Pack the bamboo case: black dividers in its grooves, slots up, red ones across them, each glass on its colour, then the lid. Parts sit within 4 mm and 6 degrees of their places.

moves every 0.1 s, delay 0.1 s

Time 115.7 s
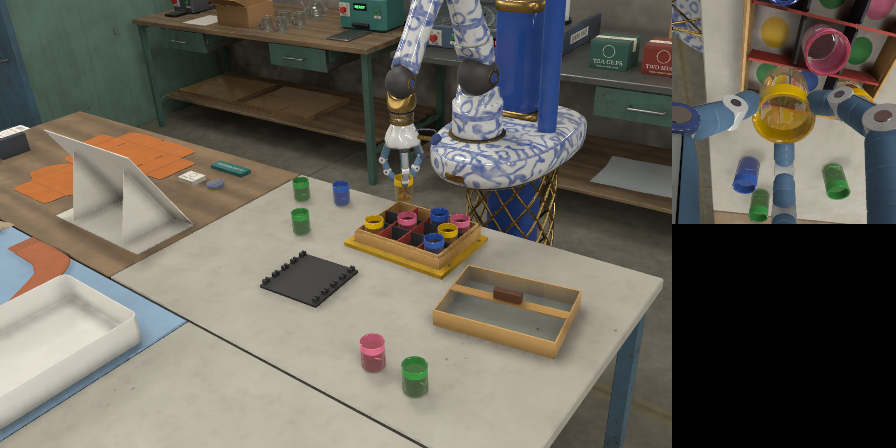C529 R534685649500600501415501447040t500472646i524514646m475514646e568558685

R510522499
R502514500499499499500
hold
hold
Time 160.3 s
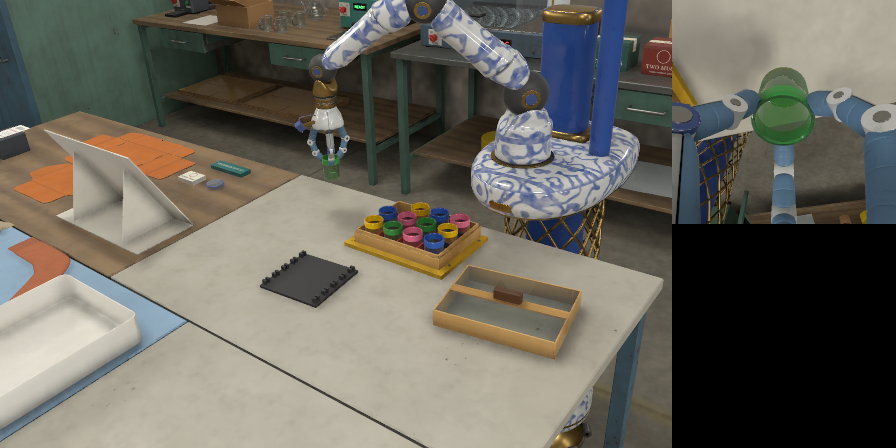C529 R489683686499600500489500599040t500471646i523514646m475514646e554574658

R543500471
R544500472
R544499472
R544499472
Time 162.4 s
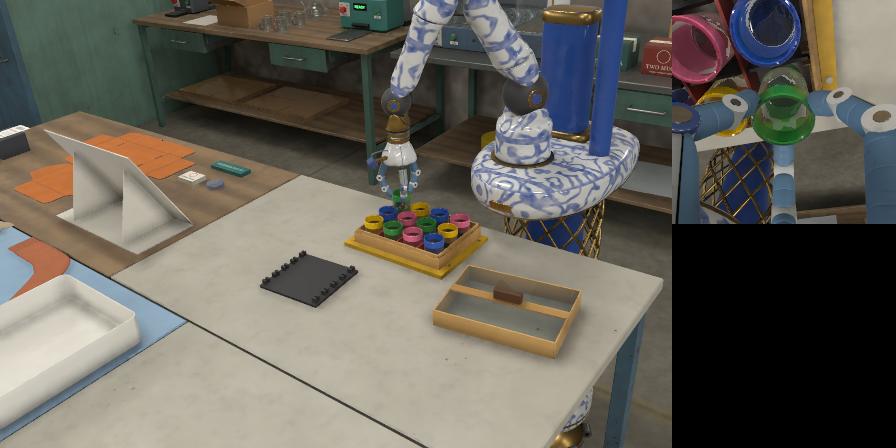C529 R531701656502600500488500599040t500471646i523514646m475514646e565566649

R500509500e491505501
R500505500e495503501
R500503500t500511497i487492495m513492495e498502500
R500501500t500501500i499500500m501500500e499501500
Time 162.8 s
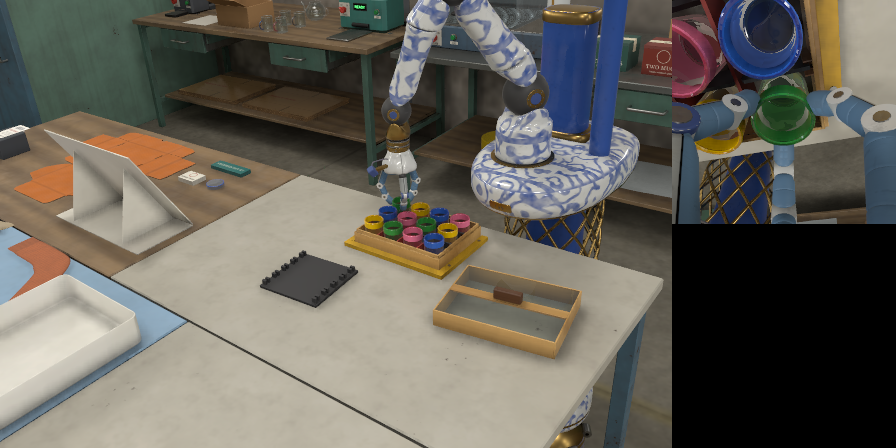C529 R531705656502600500488500599040t500471646i523514646m475514646e562568649

R500500500t500499500i501500500m499500500e499500501
Rt500499500i501501500m499501500e499500501
Rt500498500i501501500m499501500
Rt500498500i502501500m498501500
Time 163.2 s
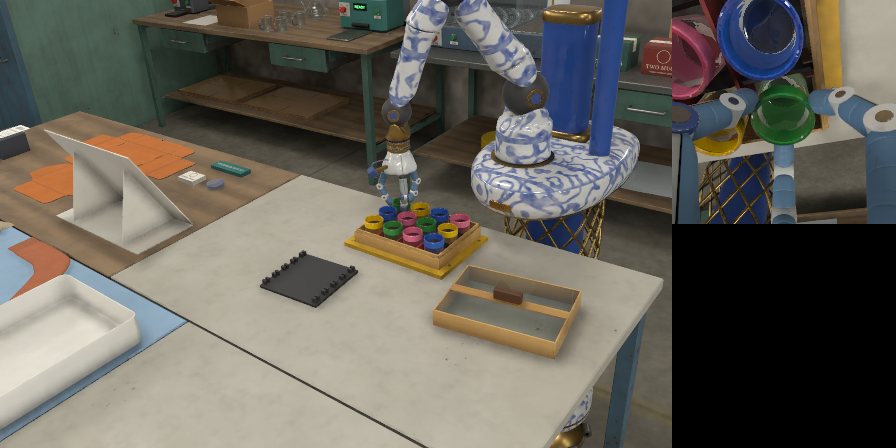C529 R531705656501600500488500599046t500468647i526515646m473516646e562568650

Rt500495500i506503500m496502500
Rt500496500
Ri504502500
R500498500
R500487500
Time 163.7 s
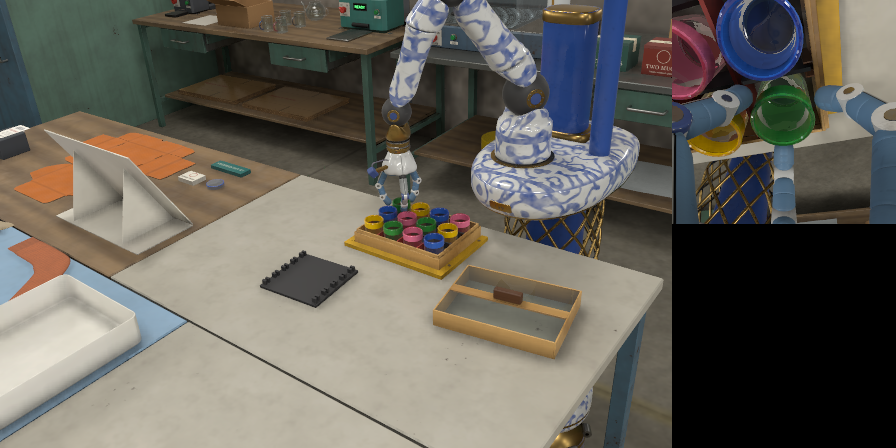C529 R531705656501600500488500599055t500464647i531518646m470517646e562568650

R502475497t500498500i502501500m498501500
R509476483500496500500t500493500i506503500m493504500
R516483467501491499500i506503500
R520491457501489499500
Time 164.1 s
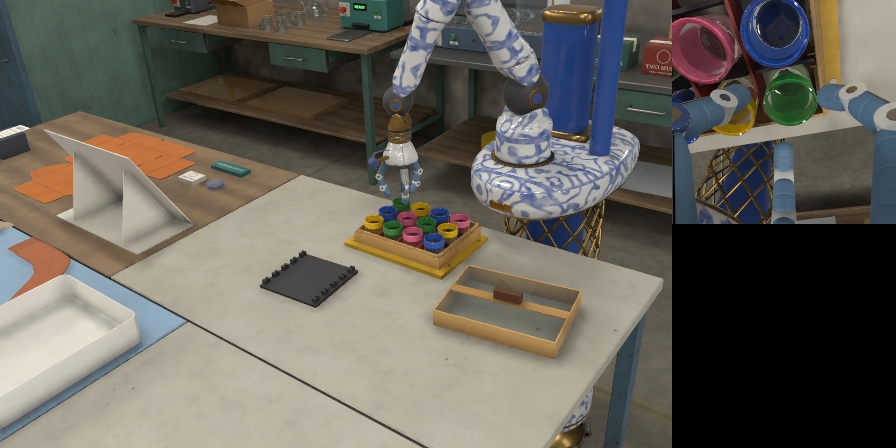C529 R533696651501600500484500599063t500460647i534520646m466520646e573562646

R521498453500489500500
R522501453499489500500
R522501453499489500500
R522501453499489500500
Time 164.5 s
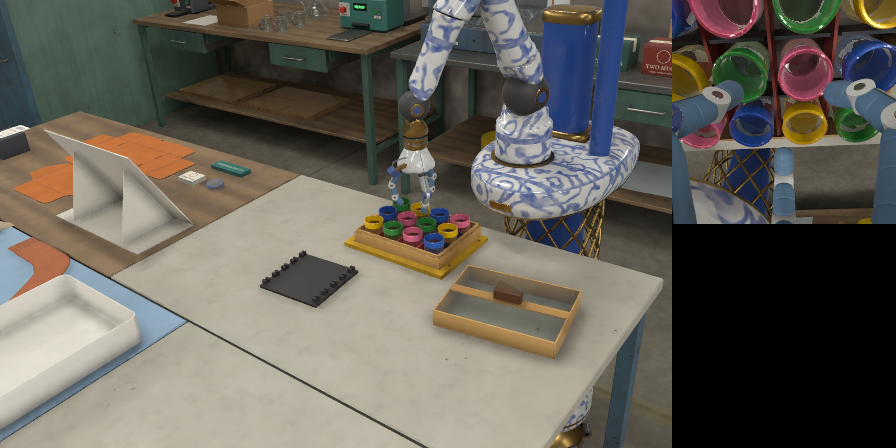C529 R541695633501600501469500595069t500457647i537521646m463521646e578561640

R522501453499489499500
R522500453499489499500
R522500453499489500500
R522501454499489500500
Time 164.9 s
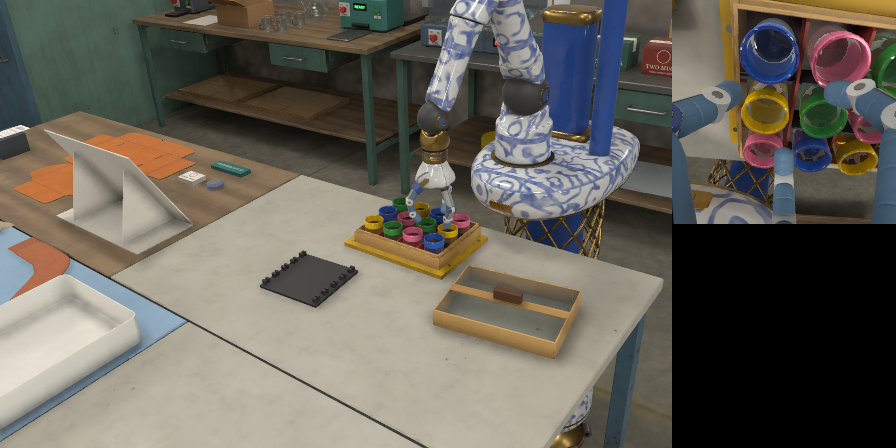C529 R551696609501600501451500587070t500457647i537521646m463521646e585562629

R521501453499489500500
R521501453499489500500
R522501454499489499500
R522501454500489499500e505509481
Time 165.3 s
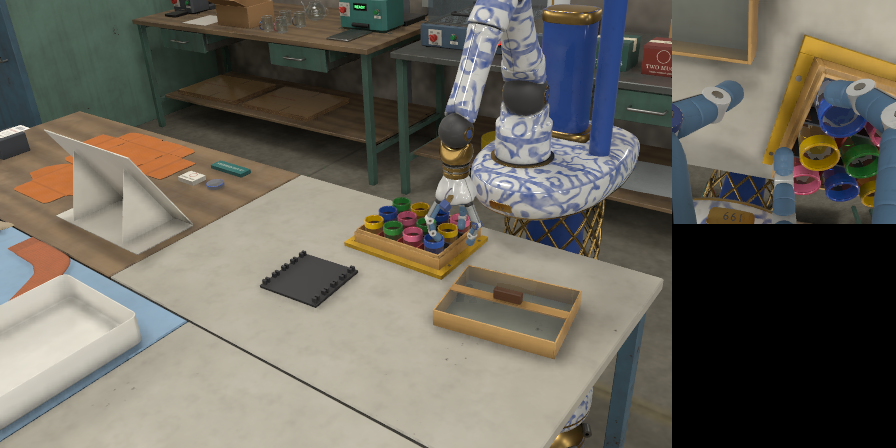C529 R559696588501600501437500578070t500457647i537521646m463521646e589566619

R521501454499489500500
R522501454499488500500
R522501454499488500500
R521503454499489500500
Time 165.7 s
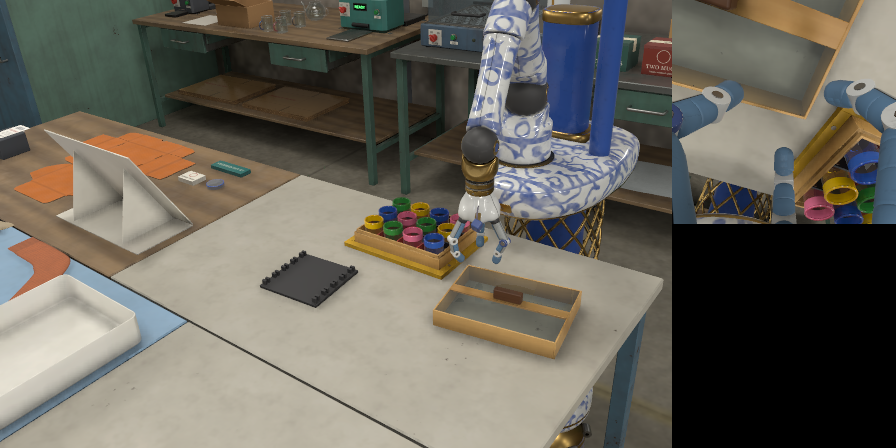C529 R567697570501600501426500567070t500457647i537521646m463521646e591569612

R521505457499490500500
R517505465499492500500
R512504475499494500500
R506502487
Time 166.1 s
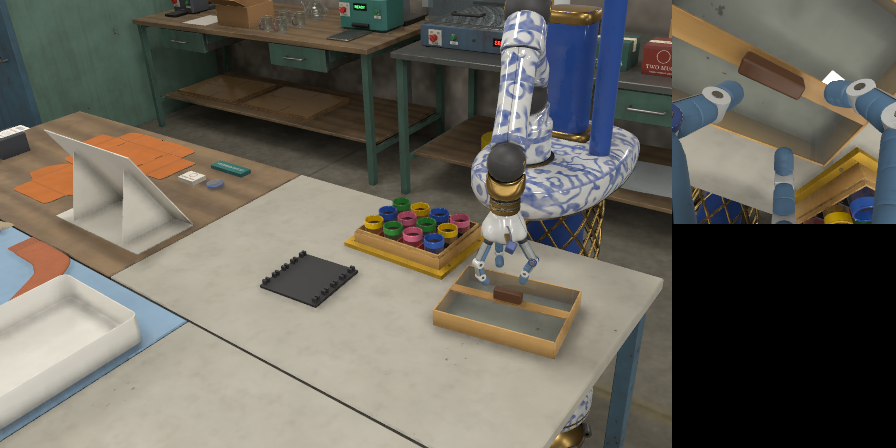C529 R576699549501600501416500554070t500457647i537521646m463521646e594578601

R502501496499499500500
hold
hold
R499506500
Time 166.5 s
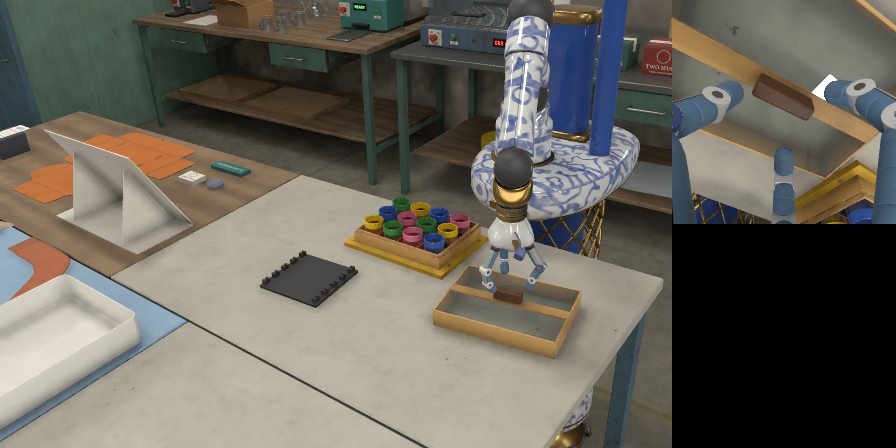C529 R577699547501600500415501552070t500457647i537521646m463521646e595578601

R499512501499500500500
R500516501
R500516501t500502500i498499500m502499500
R500511500t500504500i495498500m505497500
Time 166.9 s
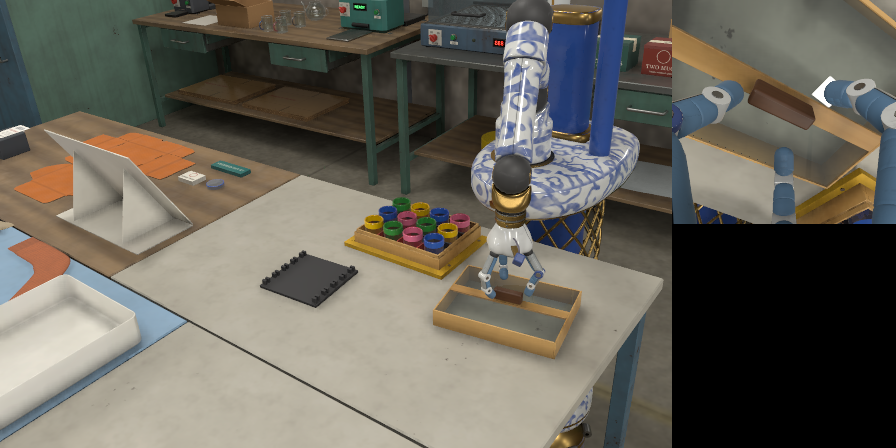C529 R577704547501600500415501552070t500457647i537521646m463521646e594580599

R500506500t500502500i498499500m502499500
R500503500t500505499i495497499m505497499
Rt500499500i501500500m499500500
Rt500499500
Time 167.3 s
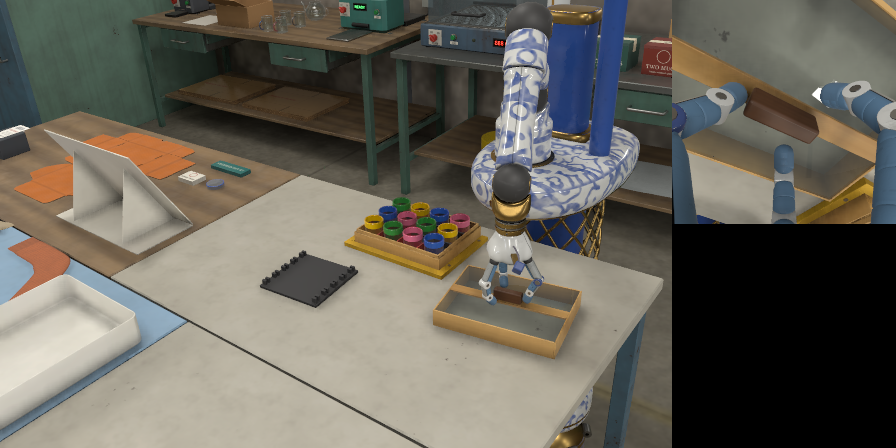C529 R577708547501600500415501552060t500462646i533519646m467519646e593582597

Rt500502501i499499501m501499501
Rt500505500i496498500m504498500
Ri496498500
Rt500500499i496498500m505498500
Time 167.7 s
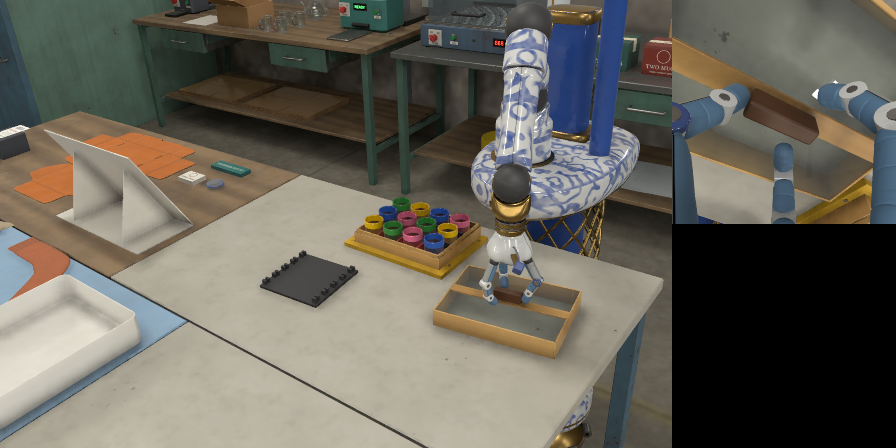C529 R577708547501600499415501552056t500464647i531518646m469518646e593582597

Rt500499500i496498500m504498500
Ri496498500m504498500
Ri496498500m504498500
Ri496498500m504498500
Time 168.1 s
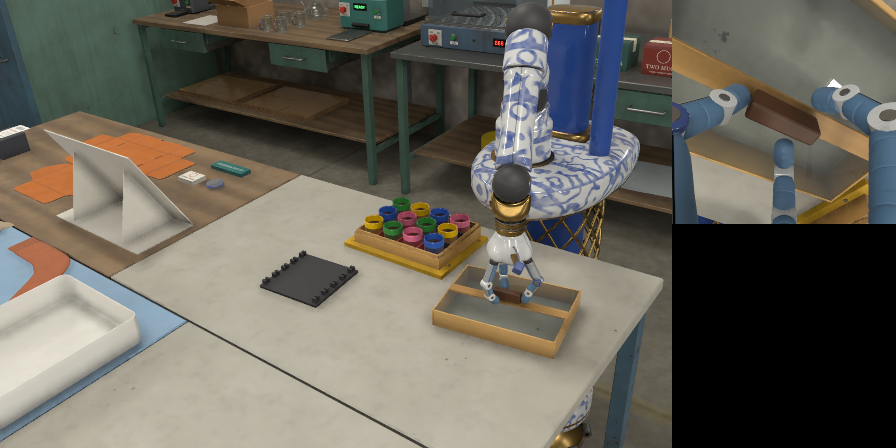C529 R577708547501600499415501552050t500463647i527516646m473516646e593582597

Ri496498500m504498500
Ri496498500m504498500
Ri496498500m504498500
Ri496498500m504497500
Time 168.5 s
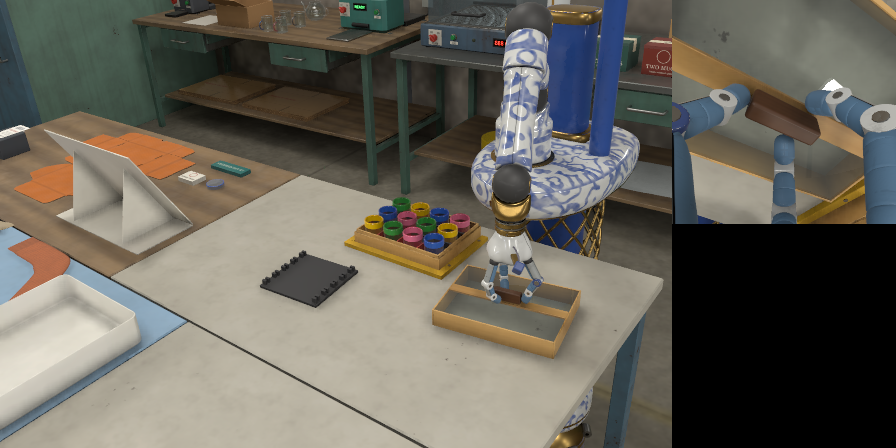C529 R577708547501600499415501552044t500463647i522513646m478513646e593582597

Ri496497500m504497500
Ri496497500m504497500
Ri496497500m504498500
Ri496498500m504498500
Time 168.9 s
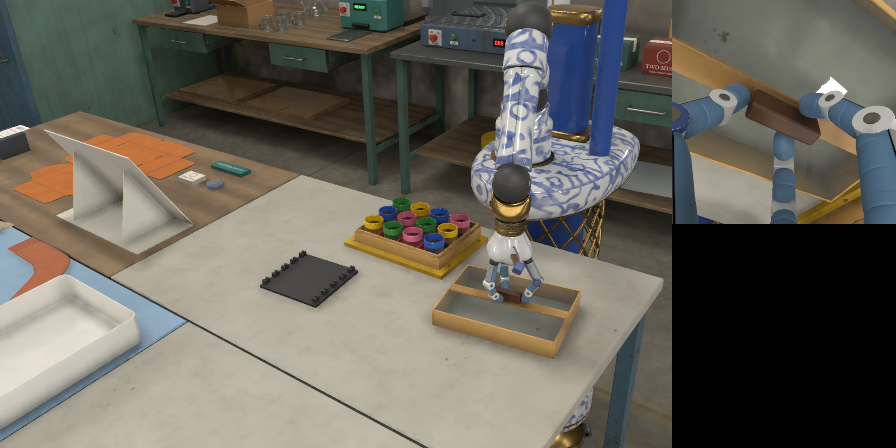C529 R577708547501600499415501552036t500463647i518510647m482510647e593582597

Ri496498500m504498500
Ri496498500m504498500
Ri496498500m500500499
Ri498499500m500500499
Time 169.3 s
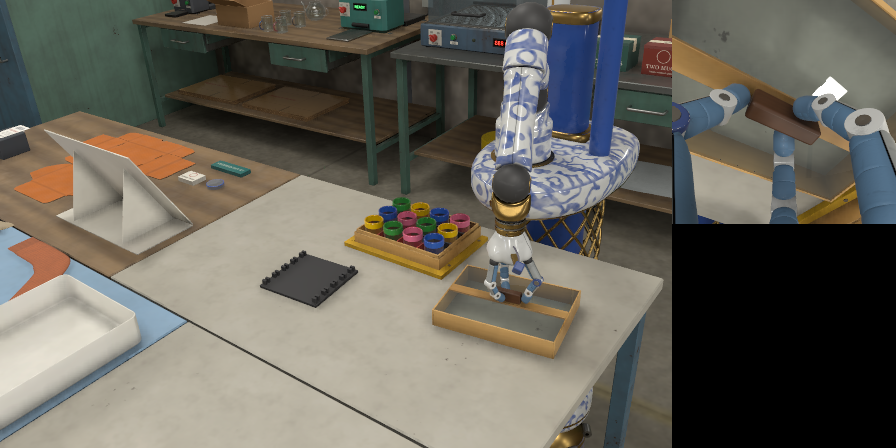C529 R577708547501600499415501552032t500463647i514508647m484509647e593582597

Rt500506499i494497497m507496497
Rt500513496i486492491m516491492
Rt500519494i479488485m523487486
Rt500513496i483491490m518491490
Rt500509497i484494491m518494490
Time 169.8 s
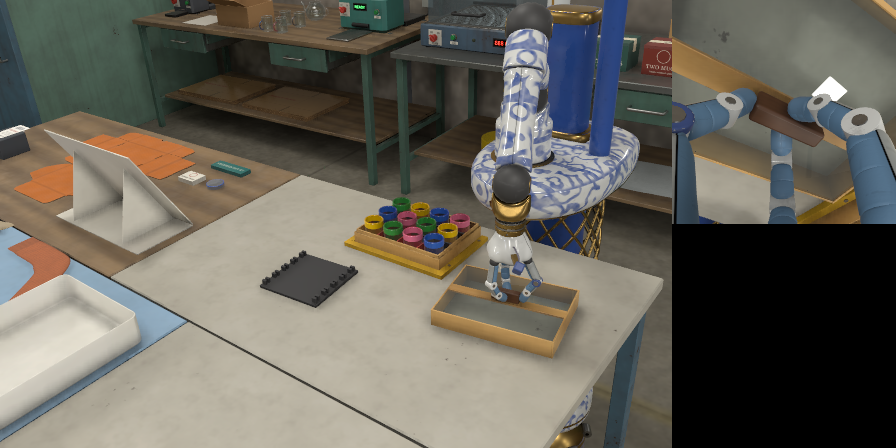C529 R577708547501600500415501552023t500470645i512504645m486505645e593582597

Ri483495492
hold
Ri483496492
hold
R500496501i482496491m519495491
R499484502
R498471505t500507498i482497491m519496490
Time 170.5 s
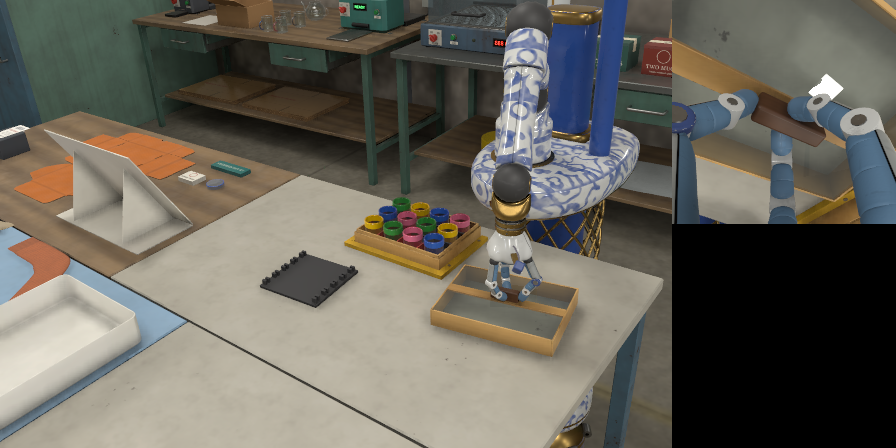C529 R576705547501600499415501552023t500470645i512505646m486506646e594581598

R494461513t500507498i481495489m521494488
R489457522501501500500t500509497i478494487m524493486
R484464531501502500500t500511496i476493485m526492484
R481474537501502500500t500512496i475493485m527491483
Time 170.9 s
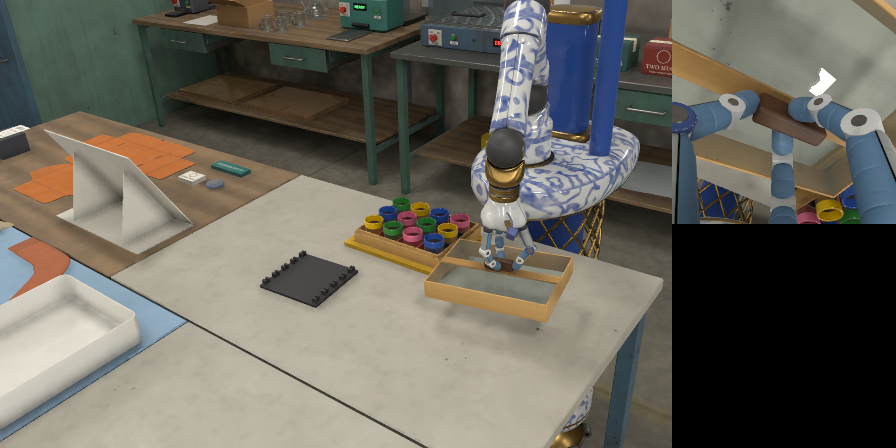C529 R572688557501600499415501553023t500471645i512506646m486507646e595569611

R478485542501502500500t500511496i475493484
R477494545501503500500
R477498546501503500500m527491482
R477499546501502500500t500510496m528491482
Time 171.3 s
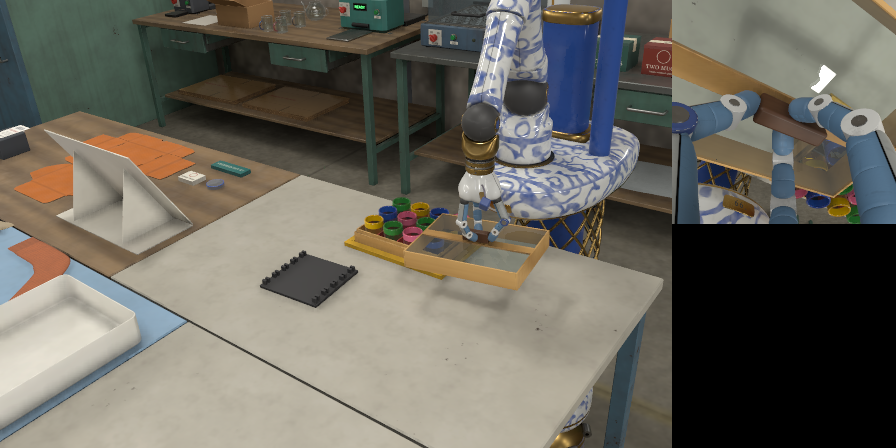C529 R563685576501600500417501556022t500472645i512506646m486507646e593562624

R477500546501502501500
R477500546501503501500t500509497i475493485m527492483
R477499546501503500500
R477499546501503500500
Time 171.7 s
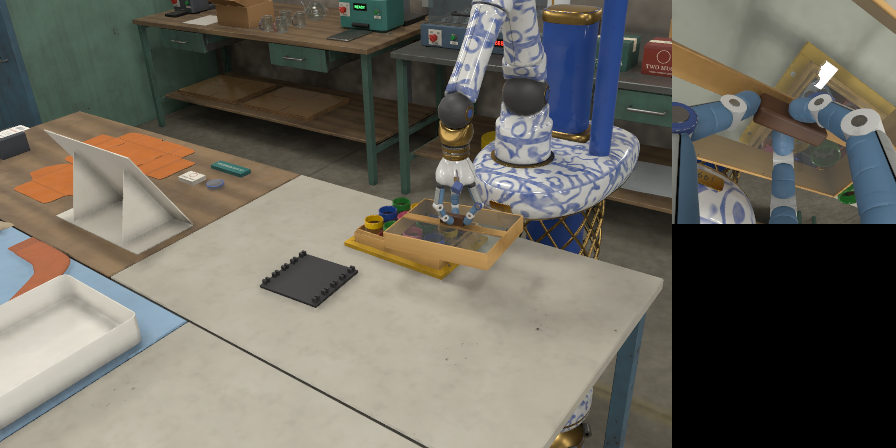C529 R554685597501600500420501559022t500472645i512506646m487507646e591559633

R477499545501503501500i475494485
R477500545501502501500t500508497m528492482
R477501546501502501500
R478503544501503501500
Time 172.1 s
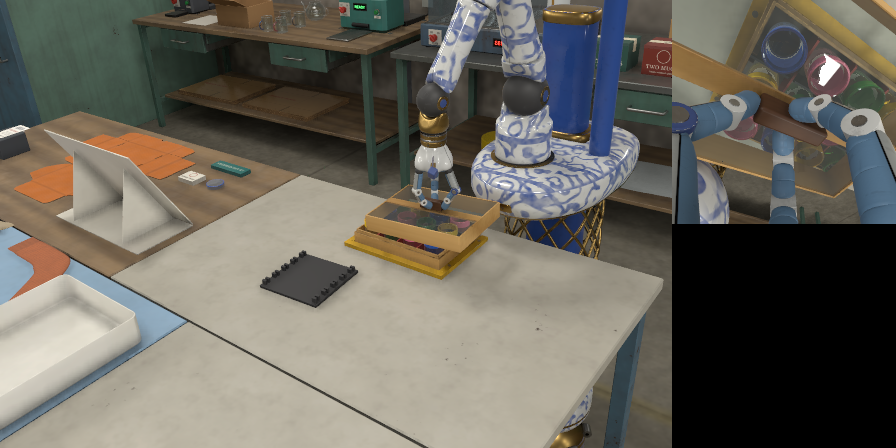C529 R545685618500600500422500563022t500472645i512506646m487507646e588557641

R482504535i475495485
R487503525502501500500m528493482
R493501513
R498500504t500507498
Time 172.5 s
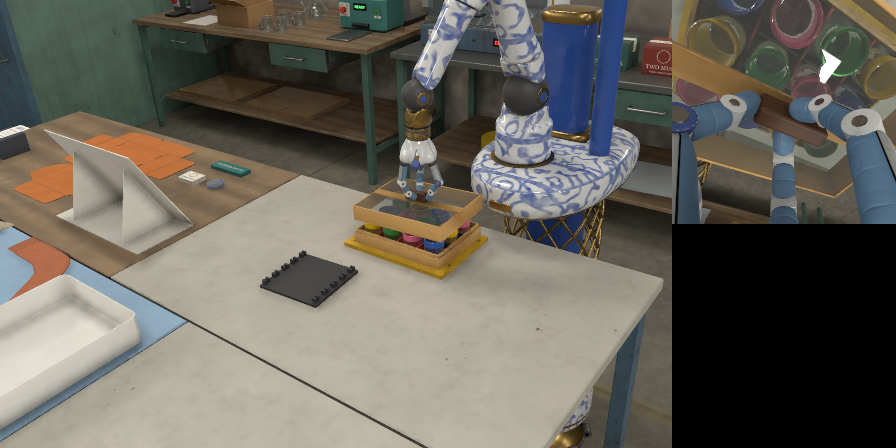C529 R540687629500600501423499564022t500472645i512506646m487507646e585558643

Ri475495485
hold
R500500500t500506498i474496485
R501505499500502502500
